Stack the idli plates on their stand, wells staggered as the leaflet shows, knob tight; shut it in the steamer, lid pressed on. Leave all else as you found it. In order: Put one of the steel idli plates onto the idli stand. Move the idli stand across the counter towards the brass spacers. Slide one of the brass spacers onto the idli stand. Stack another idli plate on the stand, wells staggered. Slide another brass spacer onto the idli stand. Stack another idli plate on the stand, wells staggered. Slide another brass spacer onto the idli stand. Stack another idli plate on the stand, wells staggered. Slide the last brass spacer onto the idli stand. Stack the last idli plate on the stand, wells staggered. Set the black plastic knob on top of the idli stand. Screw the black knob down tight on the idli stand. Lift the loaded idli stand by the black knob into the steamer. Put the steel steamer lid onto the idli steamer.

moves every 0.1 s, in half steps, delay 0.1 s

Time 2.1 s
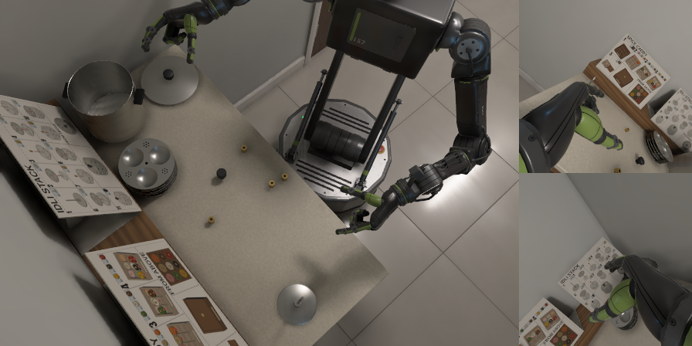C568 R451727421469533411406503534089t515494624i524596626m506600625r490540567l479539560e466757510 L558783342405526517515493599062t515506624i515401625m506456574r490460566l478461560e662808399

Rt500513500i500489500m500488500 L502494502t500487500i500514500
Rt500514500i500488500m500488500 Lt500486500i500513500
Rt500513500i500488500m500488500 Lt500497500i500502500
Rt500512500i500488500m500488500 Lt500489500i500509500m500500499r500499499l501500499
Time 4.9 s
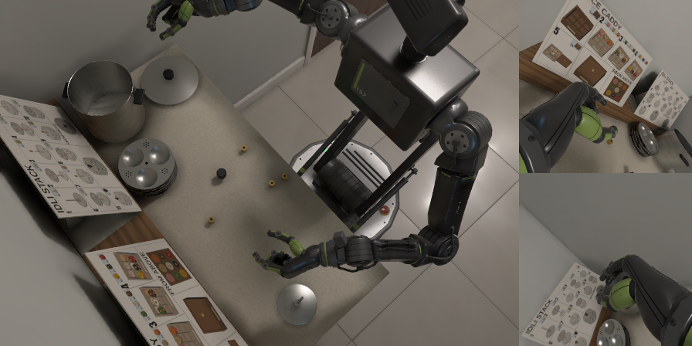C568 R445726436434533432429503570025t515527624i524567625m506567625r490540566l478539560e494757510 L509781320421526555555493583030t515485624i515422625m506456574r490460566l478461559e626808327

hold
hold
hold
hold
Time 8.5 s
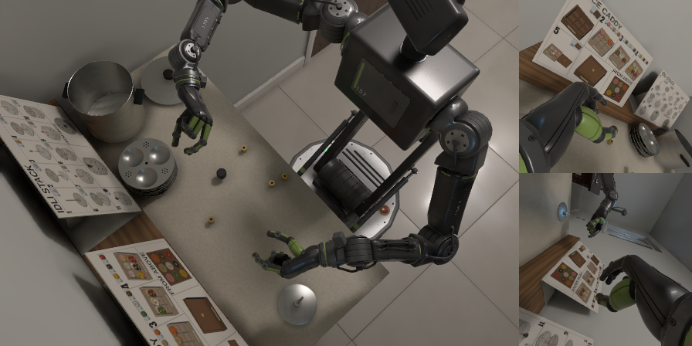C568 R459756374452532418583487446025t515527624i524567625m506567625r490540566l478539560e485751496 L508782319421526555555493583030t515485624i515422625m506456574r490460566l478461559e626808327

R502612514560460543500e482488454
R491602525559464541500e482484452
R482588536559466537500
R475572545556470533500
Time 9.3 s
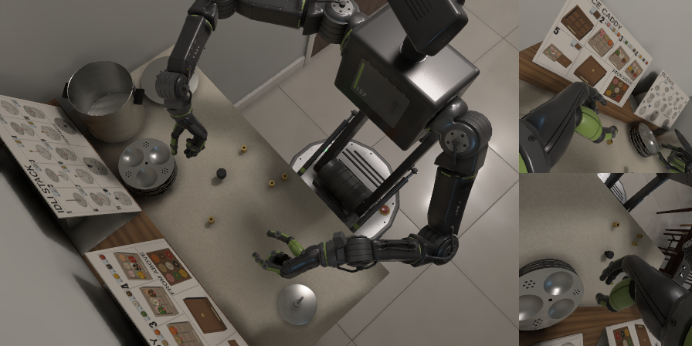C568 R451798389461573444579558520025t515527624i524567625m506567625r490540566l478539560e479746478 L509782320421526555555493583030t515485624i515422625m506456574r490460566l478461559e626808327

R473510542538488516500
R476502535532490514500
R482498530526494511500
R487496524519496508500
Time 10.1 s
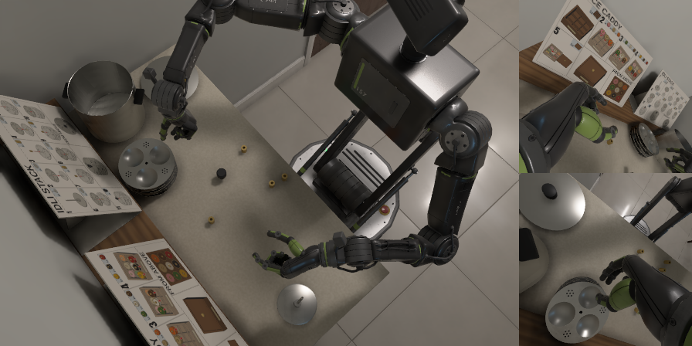C568 R443801401454582466566557548025t515527624i524567625m506567625r490540566l478539560e478742471 L509782319421526555555493583030t515485624i515422625m506456574r490460566l478461559e626808327

hold
R498518486500498502500 L518486484495502495500
R493542475 L538476461488502487500
R493554479500498502500 L559480438484502482500
R499552488 L573492425481504480500
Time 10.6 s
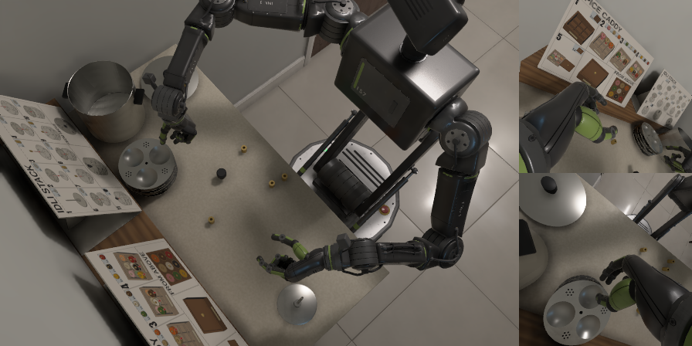C568 R442806399454582466566557549025t515527624i524567625m506567625r490540566l478539560e478744467 L512780316422532554555494583030t515485624i515422625m506456574r490460566l479461559e629804323

R502540496 L575504422481504478500
R500526500 L568516431481504478500
R500516500 L554542445481504478500
R500510500 L541568459481504480500
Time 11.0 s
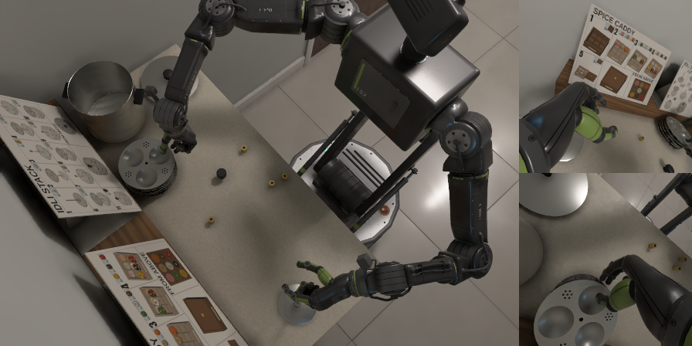C568 R441816397454582466565558549025t515527624i524567625m506567625r490540566l478539560e478748465 L528782299430551550557496582030t515485624i515422625m506456574r490460566l478461559e641793315

R507506505 L531590470481504480500
R513500510 L525602477481504480500
R518498514e499492512 L522606479483504480500
R516498514 L522604481484502482500
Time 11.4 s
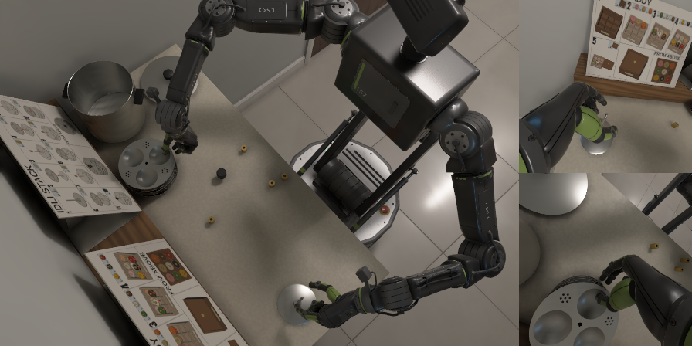C568 R442818397454582466565558549025t515527624i524567625m506567625r490540566l478539560e478749466 L535801291441568544559499581030t515485624i515422625m506456574r490460566l478461559e647792316

L518584486486502486500
L513560490491502489500
L505530495493500495500
R502498502
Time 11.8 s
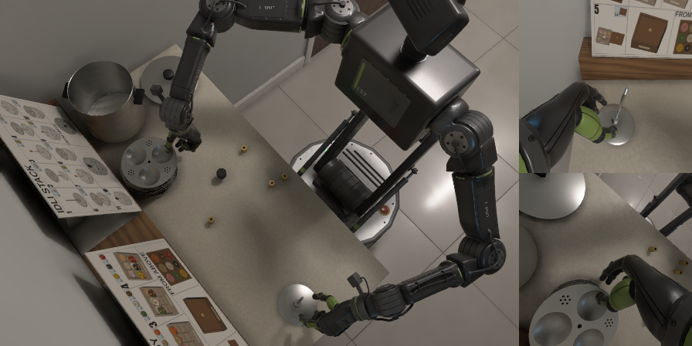C568 R444818399453582466565558549025t515527624i524567625m506567625r490540566l478539560e478748468 L539821287450578538561500579030t515485624i515422625m506456574r490460566l478461559e649794318

L502496502
hold
hold
hold
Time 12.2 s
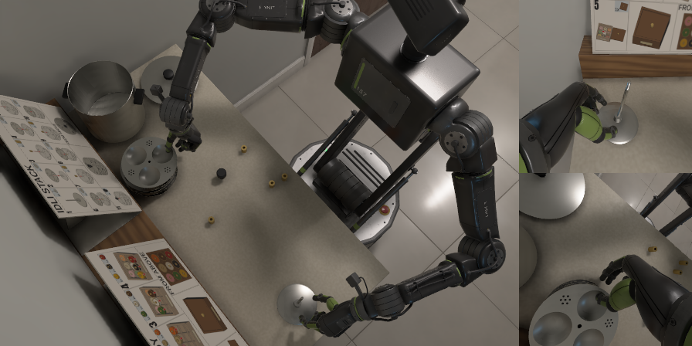C568 R444818399454582466565558549025t515527624i524567625m506567625r490540566l478539560e478748468 L540822287451579537560500580030t515485624i515422625m506456574r490460566l478461559e649795319

R500498502 L500498502
R498498502
L500496502
L500496502
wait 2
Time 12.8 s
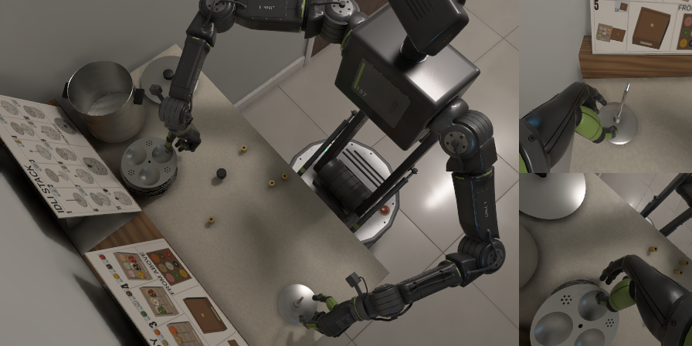C568 R444818399454582466565558549025t515527624i524567625m506567625r490540566l478539560e478748468 L539822287451579537560500580030t515485624i515422625m506456574r490460566l478461559e649795319

R504498502t500506500i500497500m500496500 L489514507t500495500i500505500
R504498503 L480530515500500498500
R505500505498500502500t500501500i500496500m500496500 L478534517t500495500
R504500503495500505500i500496500m500496500 L482528514500500500500i500503500
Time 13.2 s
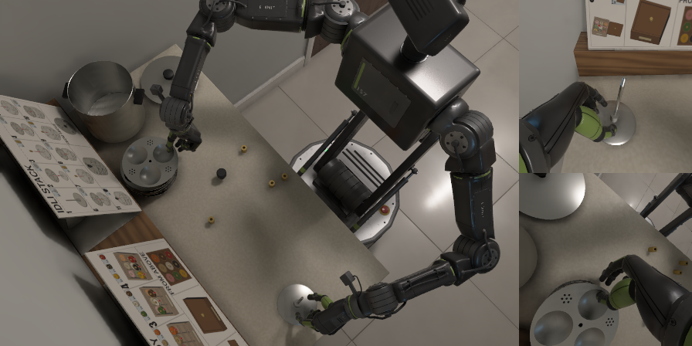C568 R444818399453581465565558549019t515530625i524564625m506564625r490540566l478539560e478748468 L536826288451579537561500580025t515481624i515426625m506456574r490460566l478461559e646797319

R504500503495500507500m500496500 L488518514t501488498i501512498m500500498r500500498l500500499
R502500504495500507500i500496500m500496500 L495510509t500496499i500505499m501500500r500500499l501500500
R502498502495500507500i500496500m500496500 L498504504t501486497i502513497m500500498r500500497l501500498
R502498500495500507500i500496500m500496500 Lt499505501i499494501m500500501r500500501l500500501
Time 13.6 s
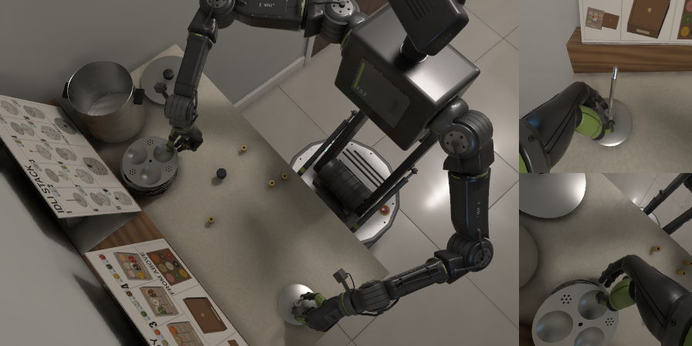C568 R444818400450578462562563546017t515528625i524560625m506559625r490540566l478539560e478748471 L534830290451579537561500580013t516473623i516434624m506457573r490460565l479461559e644799321

R502496500493500507500i500496500m500496500 Ll500500501
R500496502495500509500i500496500m500495500 Lt499509502i498491502m500500502
R500496502497500506500i500496500m500495500 Li499497501
R502498502497498504500i500496500m500496500
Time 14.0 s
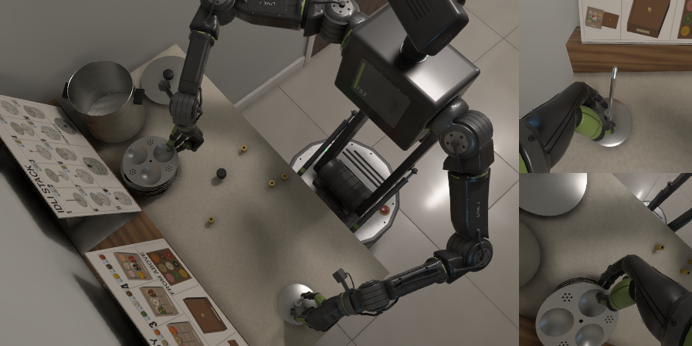C568 R444817399445573459558568544011t515528625i524555625m506554625r490540566l478539560e478748474 L534830291451579537561500580020t515478624i515428625m506457574r490460566l479461560e644800321

R502496502t500503500i500499500m501500500 Li500501500
R502492502t500511497i499497498m500497498r500500499l501500499
R502470500498500502500t500506500i500498500m500499500
R502448500t500505500
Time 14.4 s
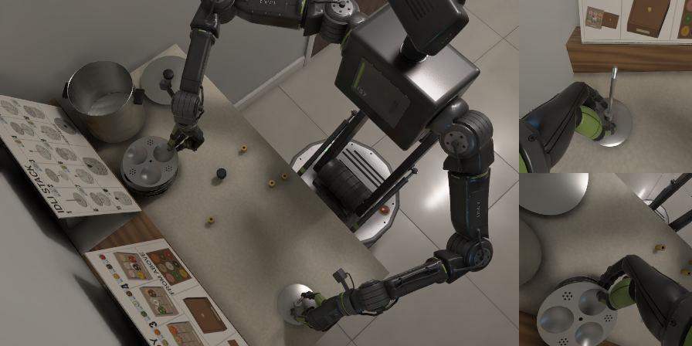C568 R444816399444572458557570543003t515534624i523551624m506551624r490540566l479539560e479748475 L534830291451579537561500580021t515479625i515428626m506457574r490460566l479461560e644800321

R502436502498502502500t501507498i499497499m500497498l500500499
R502440502497500504500t502519493i498492496m499492495r500500497l500500498
R502464502t503527487i497488494m499487492l500500497
R500486502i497490495r500500497
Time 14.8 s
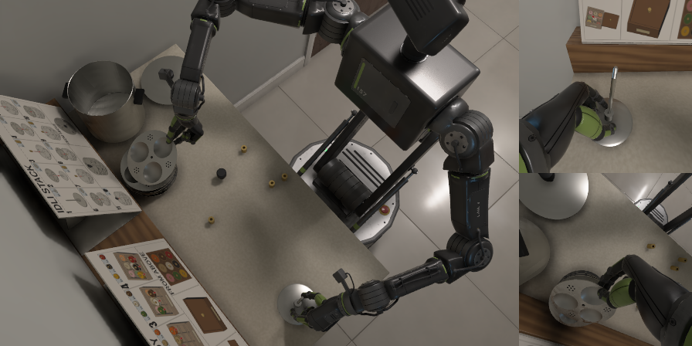C568 R444804399442569457555572542000t515537623i523550624m506551624r490540564l479539558e479744478 L534830290451579537561500580021t515479625i515428626m506457574r490460566l479461560e644799321

R500496500t503526488i496488495m499486493r500500497l501501497
Rr500500497
Ri498487494l501501498
Rr500500497l500500498
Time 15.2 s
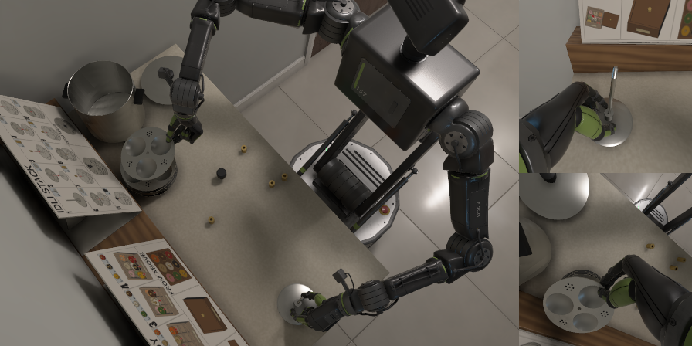C568 R444803399443570457555572542000t516538623i521550625m507549625r490540561l479540555e479743478 L534830290451579537560500580021t515479625i515428626m506457574r490460566l479461560e644799321

Lt500494500i500506500
Rt501526488i497489495m497487492r500501497l500500498
Li500507500
Lt500495500i500507500
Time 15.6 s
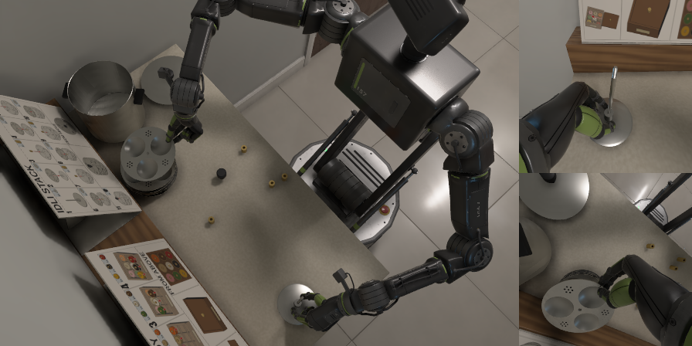C568 R444803399443569457555572542000t516538623i524549624m507549625r490541558l479540552e479743478 L534830291451579537561500580014t515474625i515433626m506457574r490460566l479461560e644800321

Rr499501499l500501499 Lt500495500i500507500
Lt500495500i501507500
Lt500495500i500502499
Rr500502499l500501499 Lt500498499i501505498
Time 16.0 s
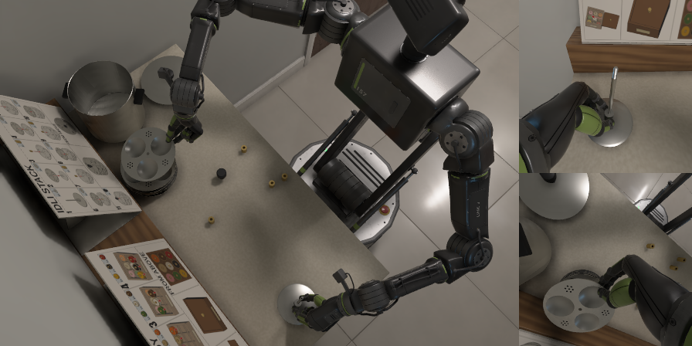C568 R444803399443569457555572542000t516538623i523550625m507549625r490542556l478541551e479743478 L534830290451579537560500580007t515469625i515438627m506457574r490460566l479461560e644799321

Lt500494498i501509497m500500499r500500499l500500499
Lt501490496i502514496m500500497r500500497l500500497
Lt501488496i502514496l501500497
Lm500500497r500500497
Lm500500497r500500497l501499498
Lm500500497l500500498
Lm500500497r500500497l500500498
Rt500525488m498486491 Lm500500497r500500497l500500498
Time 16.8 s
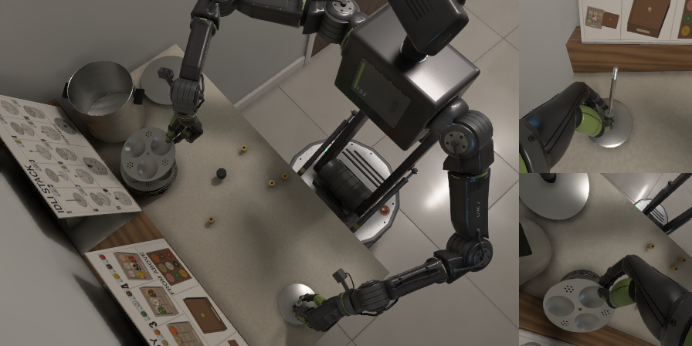C568 R444803399443569457555572542000t516538623i523550625m507549625r490543556l478542551e479743478 L534830290451579537560500580006t515469624i515439626m506456570r490460562l479460556e644800321

hold
Lm500500497r500499497l500499498
hold
Lm500500497l500499498
hold
L499488508m500499498r499499499l500499499
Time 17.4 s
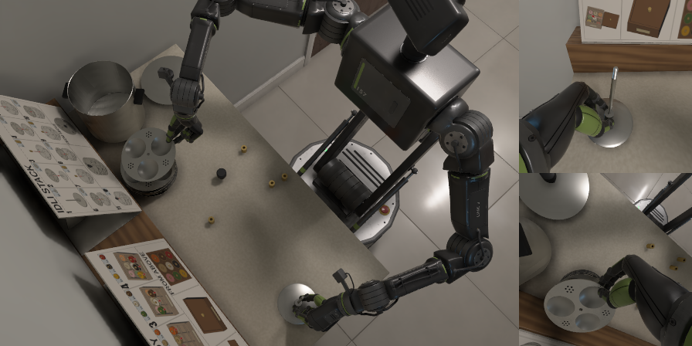C568 R444803399443569457555572542000t516538623i523550625m506549625r490543556l478542551e479743478 L534830290451579537560500580006t515469624i515439626m507456565r490459557l479459552e644800321

L490474519500502500500
L479468539500508500500
L467476560500516500500t503488497m500500499r500498499
L459488574500520502500
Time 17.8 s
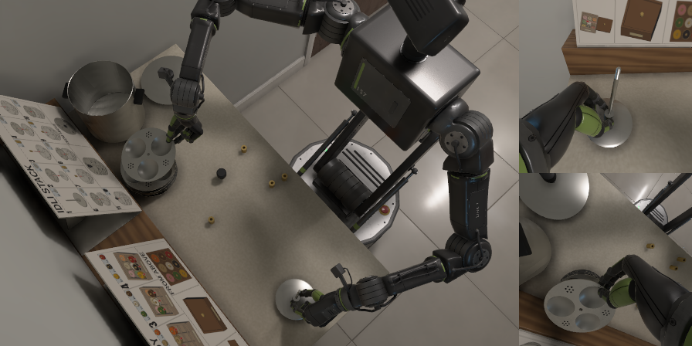C568 R444803399443569457555572542000t516538623i523550625m506549625r490543556l478542551e479743478 L531827295452579539563500578007t514469624i515439626m507455563r490458556l478458551e642800321

L455496578500522502500
L455496578500524500500
L455496580500524500500
L457496580500524500500
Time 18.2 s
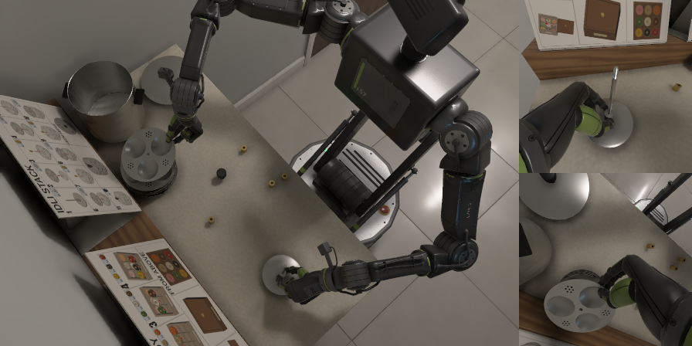C568 R444803399443569457555572542000t516538623i523550625m506549625r490543556l478542551e479743478 L522826312459579546575500567007t515469624i515439626m507455562r490457556l478458551e634802322

L457496578502524500500
L464502565502518502500
Rt499525489i497490495 L475512545500510502500
L489518526
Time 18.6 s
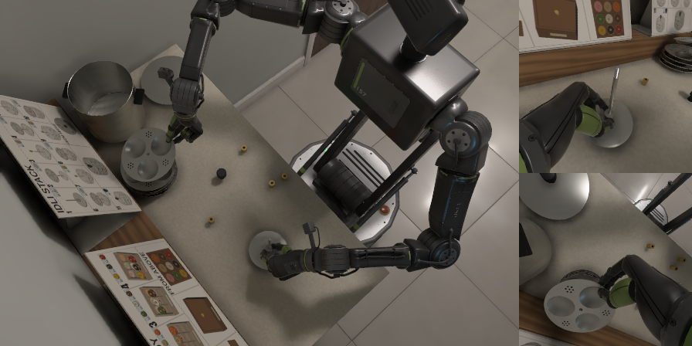C568 R444803400443570457555572542000t516538623i523550625m506549625r490543556l478542551e479743478 L512826328467579552585499553007t515469624i515439626m507455562r490457556l478458551e624805324

L496516515
L499508508
hold
hold
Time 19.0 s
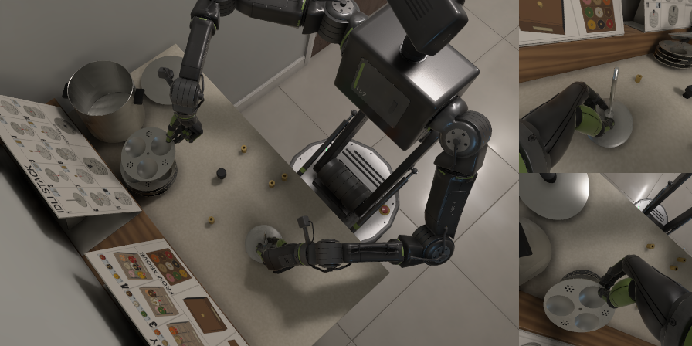C568 R444803400443569457555572542000t515538623i522550624m506549625r490543556l478542551e479743478 L510830332468579553585500552007t515469624i515439626m507455562r490457556l478458551e623807327

R525490489498490502500t499523489i499489495 L502500500t501491498i501509498
R549484476495480505500t499522491i499490496m499487492 L502498500t500497499i500503499
R568478466493470507500t498520491i499491496m499488492 L504496500t500501500i500499500
R580474458491462507500t498519492i498493497m499488493e502486498 L507494495t500503500i500497500
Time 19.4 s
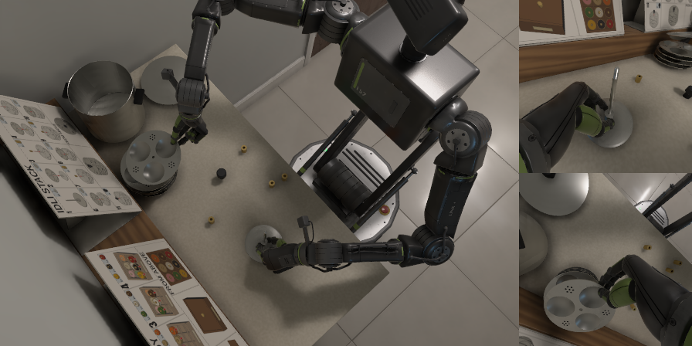C568 R449802397445568451551574545000t515538623i523549624m506549625r490543556l478542551e479743479 L510830332468579553585500552007t515470624i515439626m507455562r490457556l478458551e623807327

R583472452491460509500i498494497m499489493 L515482478t500505500i500495500e510486483
R583472450491460509500t498519492 L528464462t500517500i500482499m500501505r500502504l501502502
R580470446491460507500t498518493 L539434455t500513500i500485499m500501504l501502505
R578478446491460507500 L553420453t500509500m500501509r500502507l500501504
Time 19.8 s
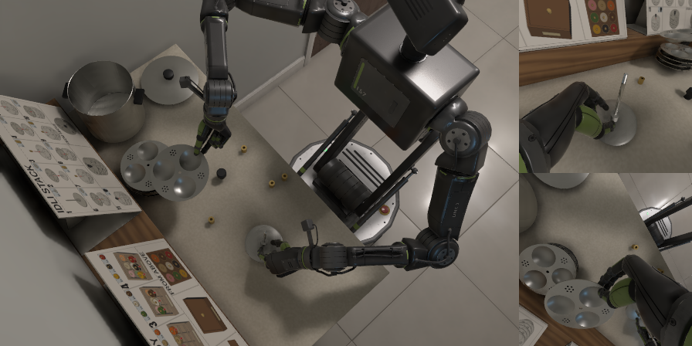C568 R467796386458560433531580552000t515537623i523550624m506549625r490543556l478542551e479739477 L513826328468579552585500552017t515476625i515432626m507455563r490457556l478459551e625804323

R576480444493458505500 L564424446t500502500m500501507r500500504l500501503
R578488442494458503500 L575448441m500500506r500500502
R577496438496460502500 L586474431r500500502l500500502
R575504437498460502500 L592490424m499500502r500500502l500500502
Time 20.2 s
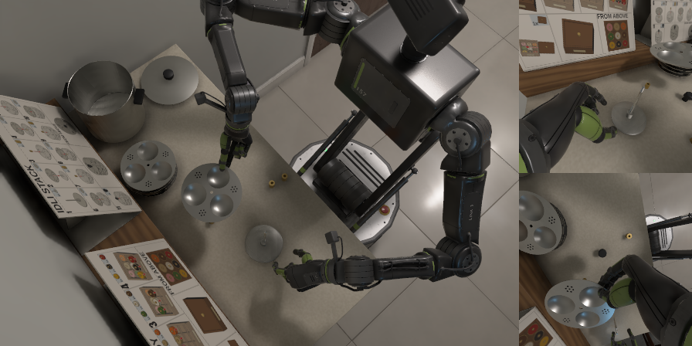C568 R485792373479555420511583554000t515537623i523550624m506549625r490543556l478542551e478739469 L526812316468579552585500552031t515485625i515421625m507457572r490459562l478461556e636796316

R572508433498458500500 L593498422
R570508433498460498500 L590498427m500500501r500500502l501500502
R558506447500468500500 L573498441
R542504463500476500500t497518493i499495498e507498455 L553498459
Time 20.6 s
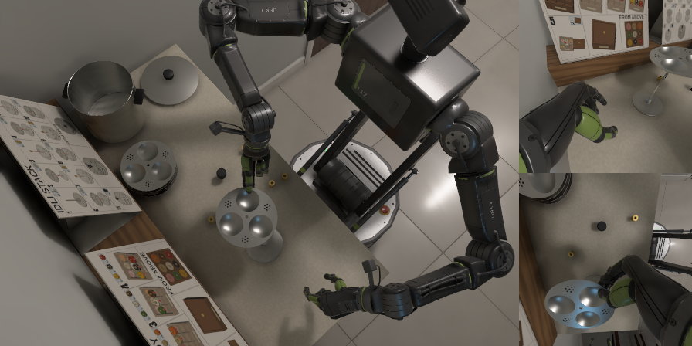C568 R500793360501555416496584555000t515537623i523550624m506549625r490543556l478542551e478740454 L544811301468579553585500552031t515485625i515421625m506457574r490459564l478461558e652788315

R520500481498486500500 L528496481r500501501l500500501
hold
hold
L498498504
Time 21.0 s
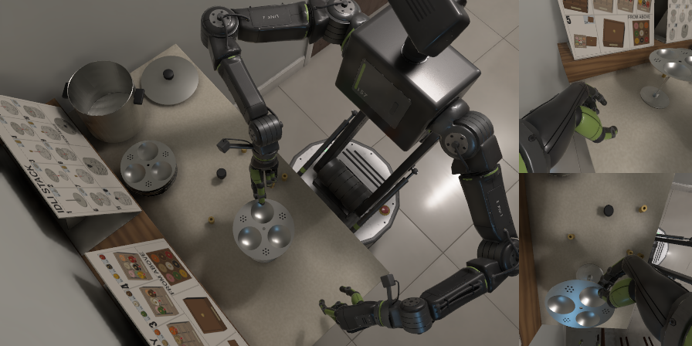C568 R508795353513555417487584553000t515537623i523550624m506550625r490543556l478542551e479740448 L554811293468578553586500552031t515485625i515421625m506457574r490460566l479461560e657786316

hold
hold
R508508499
R512518497
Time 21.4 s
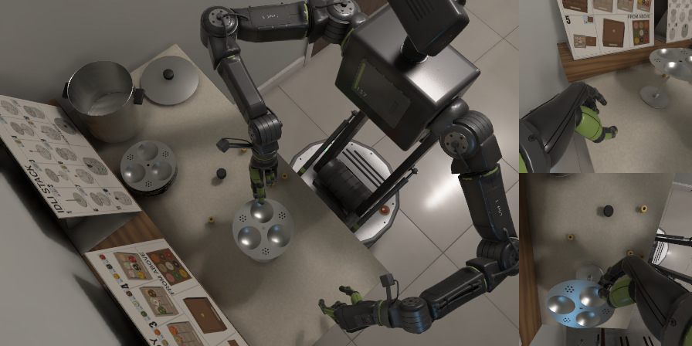C568 R508795353513555417487584553000t515537623i523550624m506550625r490543556l478542551e479740448 L554811293468579553586500552031t515485625i515421625m506457574r490460566l479461560e656786315

R508516497
R502508500
R500506504
R500506504
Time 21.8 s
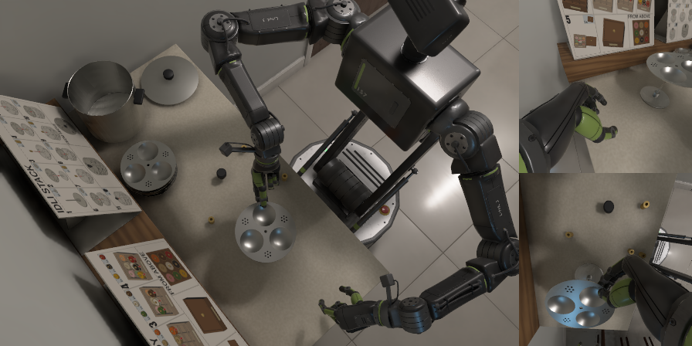C568 R510798351513555417487584553000t515537623i523550624m506550625r490543556l478542551e480742446 L554811293468578553586500552031t515485625i515421625m506457574r490460566l479461560e656786315

R500506504
R500506502
R500508502
R500508504
